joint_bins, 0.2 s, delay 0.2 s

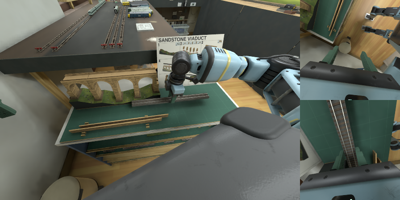R joints 109 60 -86 115 84 -88 -18, 462 -295 59, 1 0 -100, -95 31 -1, 33. L joints -21 137 86 119 -52 97 -13, 357 167 319, 0 1 -100, -100 0 0, 70. Torso joints 394. Base. Head -26 50. Camera 188 -33 473, 58 -28 -77, -43 -90 0

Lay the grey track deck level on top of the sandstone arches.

142 125 138 124 144 110 128 58 127 128 127 129 127 127 128 161 130 128 128 128 128 128
